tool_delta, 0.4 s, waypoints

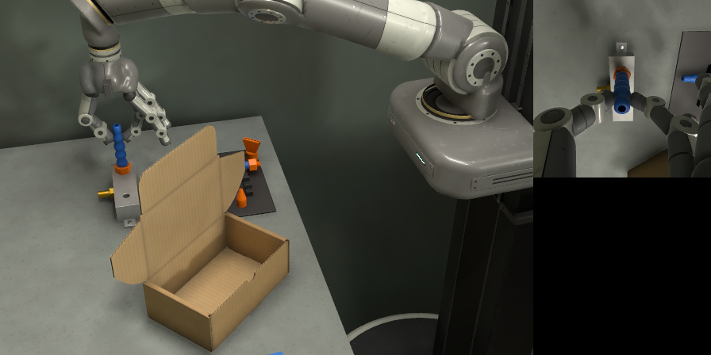R -317 905 1367, 0 100 -1, 99 0 14, 16, tips 0 -21 175, 30 98 176, 0 18 177, -30 95 176. Base. Camera 1040, -1 60 80, 100 2 0

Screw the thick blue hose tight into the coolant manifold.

R503501501500500597484t500514494i500500500m500480491r500500500 B500500500
